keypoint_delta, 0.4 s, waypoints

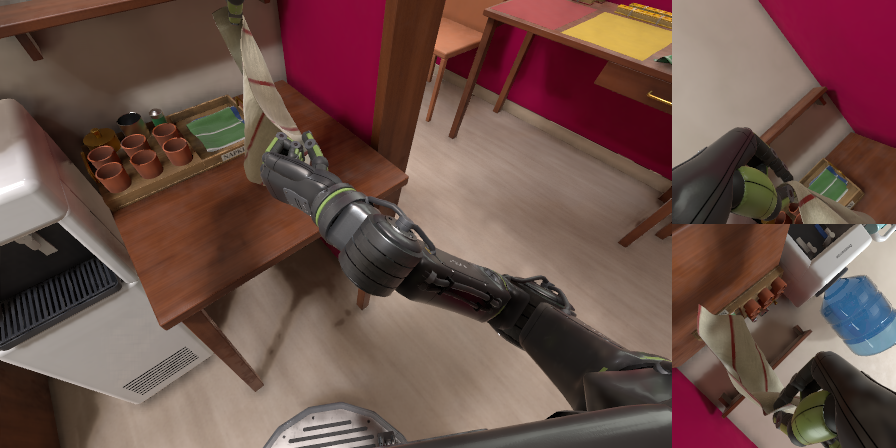R -49 283 369, 4 -8 100, -98 17 5, 0, tips 12 38 124, 18 49 123, 6 45 63, -10 43 56, -22 41 51. L -136 155 478, -17 91 39, 34 42 -84, 0, tips 15 -40 124, 17 -54 125, 6 -45 63, -10 -43 56, -22 -42 51. Base. Head -8 52. Camera 535, 0 79 61, 100 0 0

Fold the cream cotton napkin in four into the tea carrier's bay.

R509472492478544503478544498t505513495i501493497m500500500r500500500l501499501 L483516513499504488509506492t501489496i501510496m500500500r500500500l500500500 B500500500 E500500
